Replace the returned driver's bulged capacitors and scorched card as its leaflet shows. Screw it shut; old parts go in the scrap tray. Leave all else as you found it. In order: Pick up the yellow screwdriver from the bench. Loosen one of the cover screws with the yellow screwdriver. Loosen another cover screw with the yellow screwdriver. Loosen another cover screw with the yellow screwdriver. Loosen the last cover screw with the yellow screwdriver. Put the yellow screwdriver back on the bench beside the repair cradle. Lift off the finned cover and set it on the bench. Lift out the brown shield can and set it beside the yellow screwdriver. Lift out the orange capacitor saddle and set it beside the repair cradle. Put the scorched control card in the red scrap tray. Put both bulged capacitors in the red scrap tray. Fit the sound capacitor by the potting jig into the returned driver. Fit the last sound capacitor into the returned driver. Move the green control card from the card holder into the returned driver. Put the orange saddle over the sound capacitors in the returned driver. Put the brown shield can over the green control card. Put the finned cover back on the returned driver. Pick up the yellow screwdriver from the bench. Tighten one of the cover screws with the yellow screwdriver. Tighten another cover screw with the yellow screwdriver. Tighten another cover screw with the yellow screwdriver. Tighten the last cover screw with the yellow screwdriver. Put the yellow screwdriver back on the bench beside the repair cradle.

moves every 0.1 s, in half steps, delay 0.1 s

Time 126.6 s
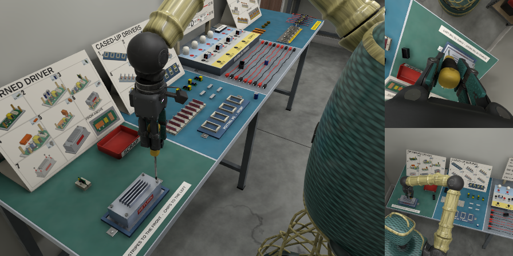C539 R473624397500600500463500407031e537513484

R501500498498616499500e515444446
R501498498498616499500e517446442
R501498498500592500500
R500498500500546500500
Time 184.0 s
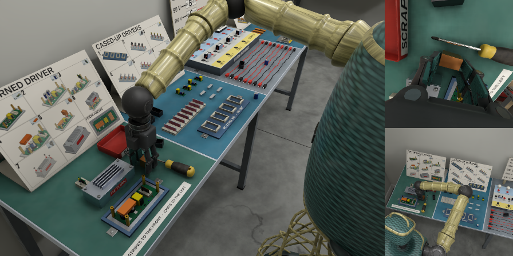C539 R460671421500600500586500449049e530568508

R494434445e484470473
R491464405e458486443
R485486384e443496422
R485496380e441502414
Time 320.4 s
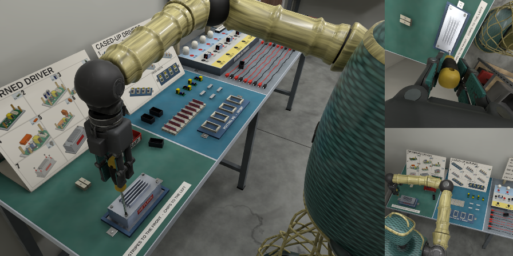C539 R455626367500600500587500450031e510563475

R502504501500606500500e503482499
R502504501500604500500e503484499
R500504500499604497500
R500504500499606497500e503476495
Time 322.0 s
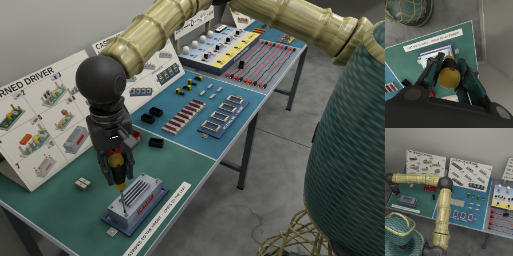C539 R455624367500600500416500447031e513547472

R499500502500398500500e494528506
R500498500500396500500e496528507
R498500499500394500500e495528504
R498500499499396502500e494524501
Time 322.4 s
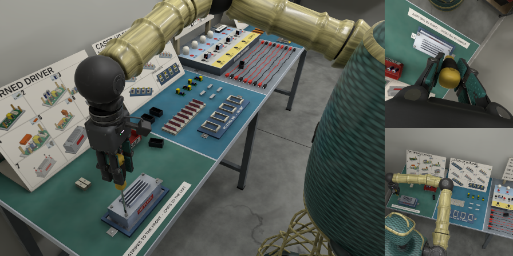C539 R455624368500600500476500403031e511554474

R499500497499396502500e496522502
R501500498501396503500e496522502
R500500500502398501500e496522500
R500500500500396500500e496522500
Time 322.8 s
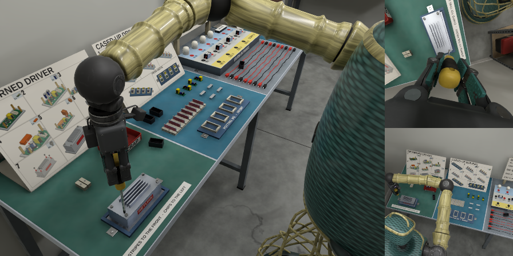C539 R455624367500600500551500414031e511559475

R500500500500396500500e497518501
R501500498499396502500e497516501
R501500498499398502500e497516501
R501500498500398500500e497518501
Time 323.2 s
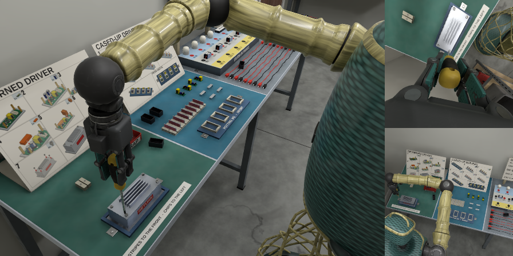C539 R455624367500600500597500474031e510563475

R501500498500396500500e497516498
R501500498499396502500e499514502
R501498498499396502500e499514502
R502498501502396501500e499516502
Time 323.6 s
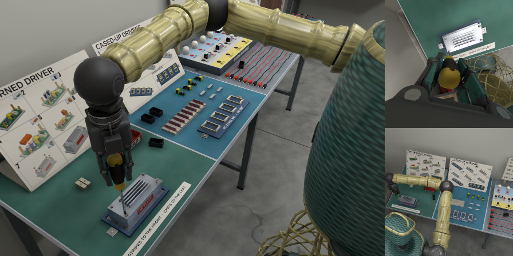C539 R455624367500600500587500549031e510567475

R500500500502396501500
R501502498500398500500e498512499
R501500498500396500500e499518502
R502500501499396502500e499516502
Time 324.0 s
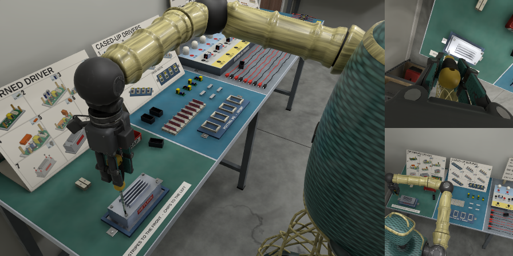C539 R455624367500600500528500596031e509569475

R502500501499396502500e501510506
R502500501500412500500
R500500500500450500500e498504496
hold
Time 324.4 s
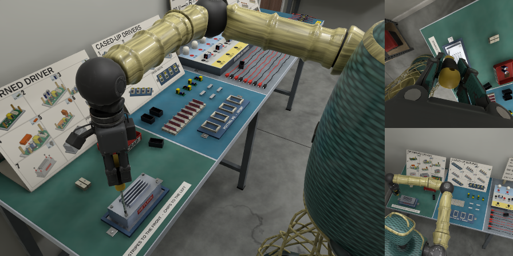C539 R455624367500600500462500592031e509572475

hold
hold
R503500499
R503502499
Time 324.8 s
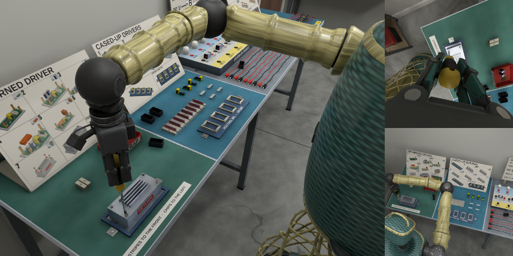C539 R455625367500600500460500592031e509572475

R503506499
R500508500500508500500
R498506499501542498500e500502500
R498502499501580498500e499496497
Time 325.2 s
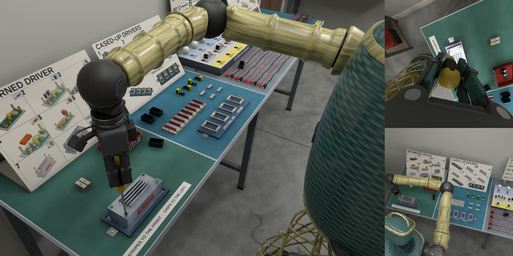C539 R456626367500600500465500594031e509573476

R499502497500600500500e499494497
R501502498500604500500e499492497
R501502498500604500500e502488501
R498502499500604500500e502490501
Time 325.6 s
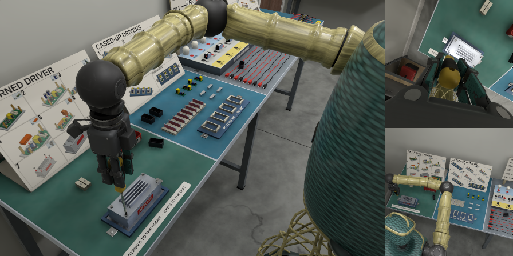C539 R455626367500600500537500593031e509571475

R498502499498604499500e502490501
R498502499498604499500e502490501
R497502501500604500500e502490501
R497502501500604500500e502490501
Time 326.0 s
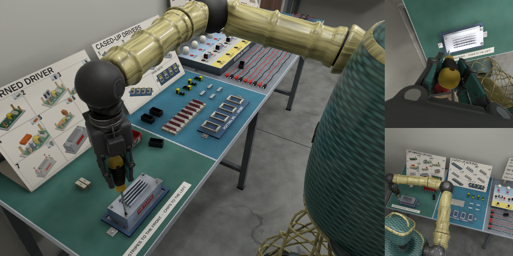C539 R455626367500600500592500540031e509568475

R500502500500602500500e502488501
R500502500502602501500e501486498
R500502500502604501500e503486502
R499502502500604500500e503486502
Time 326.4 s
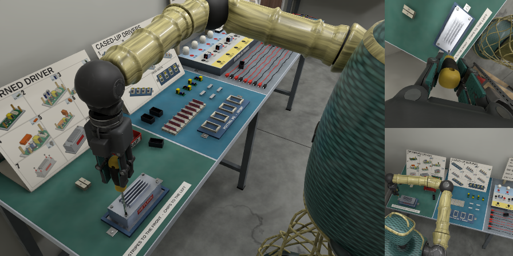C539 R455626367500600500594500465031e509566475

R499502502500602500500e503482499
R500502500500604500500e503482499
R500502500502604501500e502480497
R500502500500604500500e502480497
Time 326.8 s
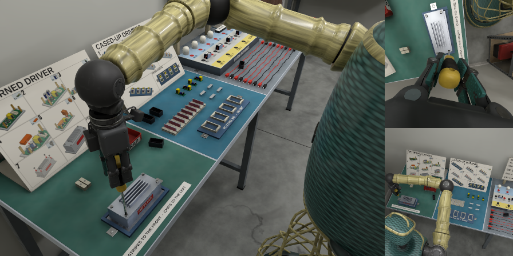C539 R455626367500600500543500410031e510562475

R500502500500604500500e502480497
R500502500500604500500e502480497
R501502498500604500500e503476495
R501502498500604500500e503478495
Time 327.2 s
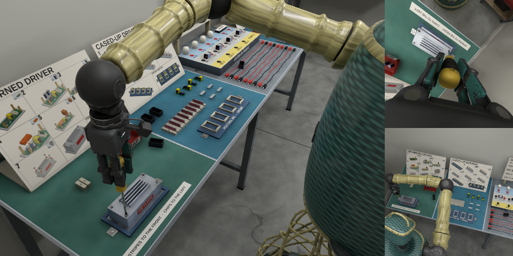C539 R455626367500600500467500406031e511558474

R501502498500604500500e503478495
R500502500498604499500e505474496
R500502500500602500500e505474496
R500496500500572500500
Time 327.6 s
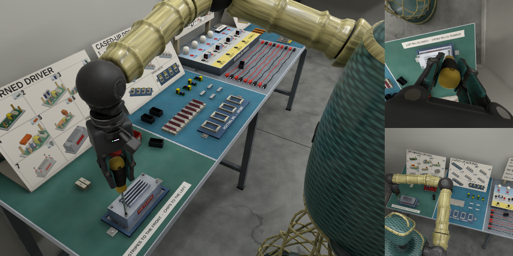C539 R455626367500600500411500455031e512552473

R500488500
R498486499500476500500e501504503
R500490500500428500500e497520505
R499498502500402500500e496526507
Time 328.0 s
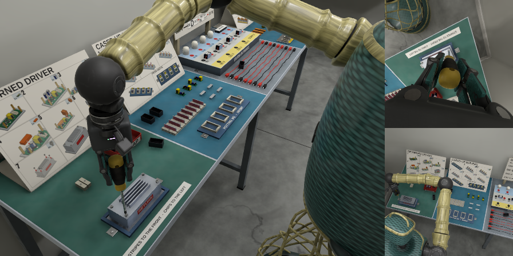C539 R455624367500600500408500461031e512549473

R497500501499398502500e496526507
R500500500499398502500e495526504
R500500500500396500500e494526501
R501500498500396500500e494524499
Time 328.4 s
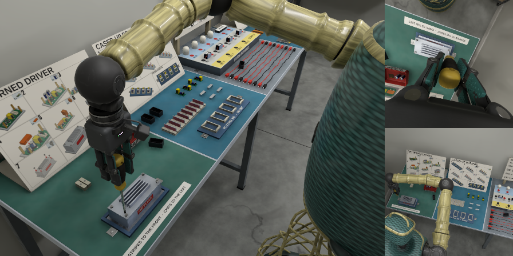C539 R455624367500600500460500408031e511555474

R499500497500396500500e496522502
R500500500499396502500e496522502
R500500500499398502500e498520503
R500500500501398503500e497518501
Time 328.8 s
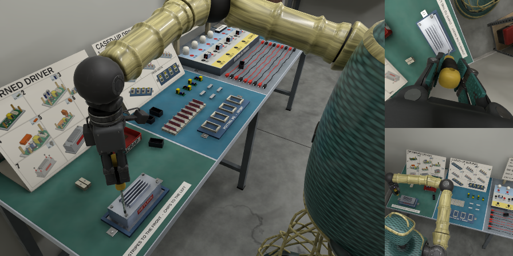C539 R455624367500600500536499407031e510560475

R501498498502396501500e497518501
R501500498500396500500e497518501
R501500498500396500500e497518501
R500500500500396500500e497516498
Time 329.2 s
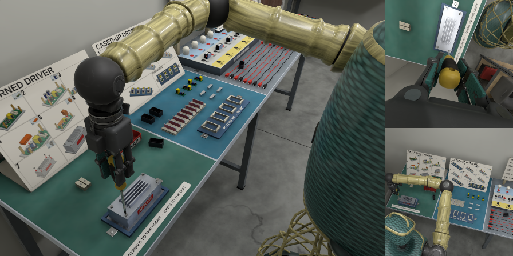C539 R455624367500600500591500458031e510564475

R500500500499396502500e499512502
R501500498499398502500e499514502
R501498498500396500500e499514502
R501498498500396500500e499514502
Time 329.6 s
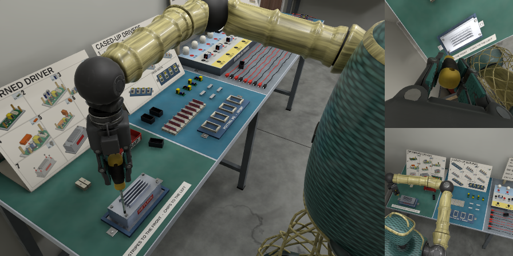C539 R455624367500600500594500533031e509568475

R500500500500396500500e499514502
R502500501499396502500e498512499
R502500501499398502500e498512499
R500500500499398502500e498512499
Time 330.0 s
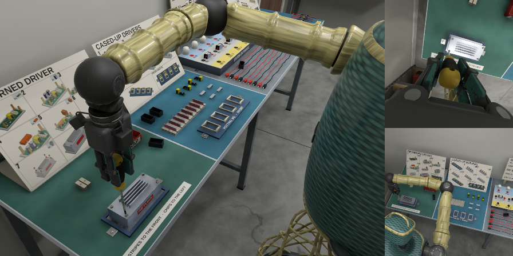C539 R455624367500600500544500590031e509570475

R501500498500396500500e498512499
R501500498500396500500e498512499
R500500500500416500500
R502500501500456500500
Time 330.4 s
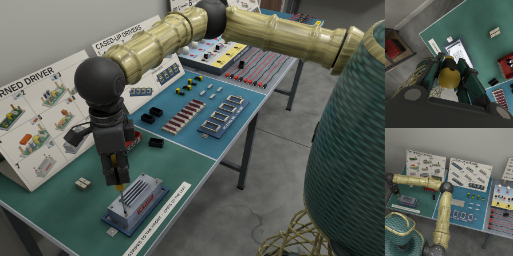C539 R455624367500600500471500596031e509573475

R502500501
hold
R500500500500500500500
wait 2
R500502500
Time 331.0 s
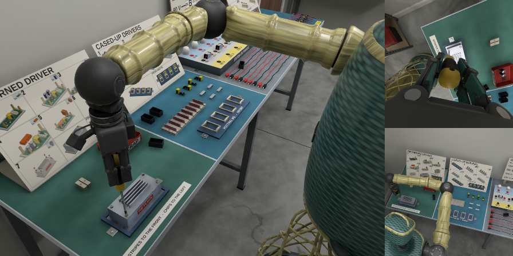C539 R455624367500600500460500592031e509573475

R500506500
R500510500
R499508497500520500500e501510503
R498504499500560500500e500504500
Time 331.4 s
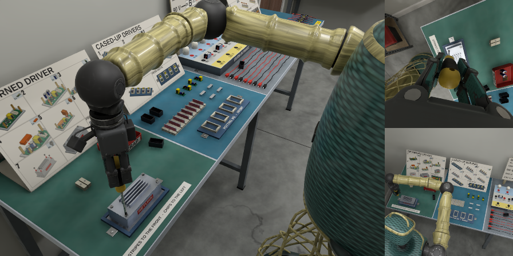C539 R455626367500600500461500592031e509573475

R498504499500592500500e500500500
R500504500500602500500e502494504
R501504498500604500500e499490497
R501504498500606500500e499492497
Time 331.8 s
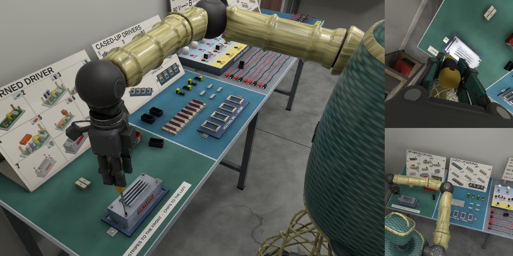C539 R455626367500600500525500597031e509573475

R498504499500604500500e499492497
R498504499500604500500e502492501
R500504500500606500500e502490501
R500504500500604500500e502494504
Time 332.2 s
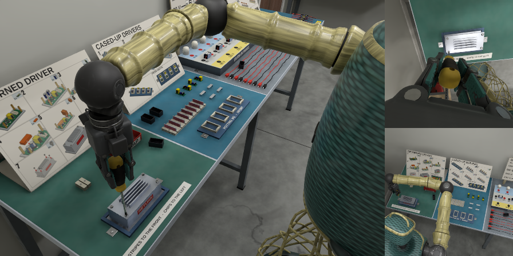C539 R455626367500600501586499551031e509570475

R500504500500604500500
R498504499500606500500e502490501
R498504499500606500500e502492501
R500504500499604502500e502490501
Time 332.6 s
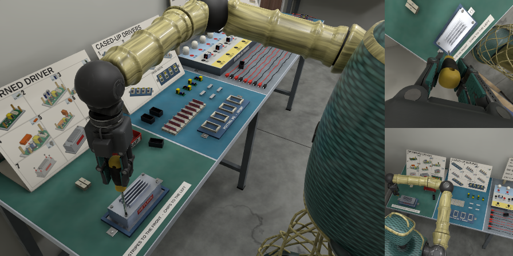C539 R455626367501600500597499477031e509568475

R500504500499604502500e504486505
R500504500500606500500e503484502
R500504500500606500500e500484496
R500504500501604498500e503482499
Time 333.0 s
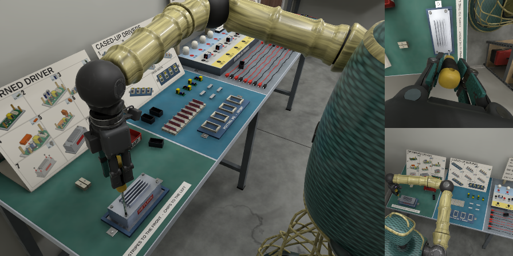C539 R455626367500600500553500415031e510565475

R500504500501606498500e503484499
R500504500500604500500e503484499
R500504500500604500500e502482497
R500504500500606500500e502480497
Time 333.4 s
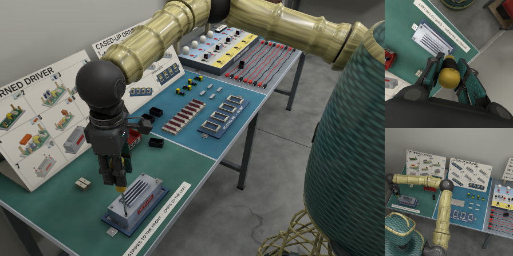C539 R455626367500600500479500402031e510561475

R501504498500604500500e502480497
R501504498500604500500e501480494
R501504498500604500500e503478495
R500502500500594500500e503478495
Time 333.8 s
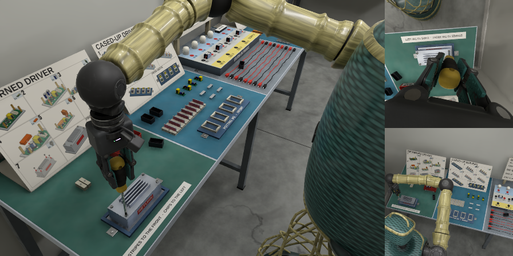C539 R455626367500600500417500445031e511556474

R500494500500558500500
R500488500500510500500
R500488500500456500500e500510504
R500494500500416500500e497522505
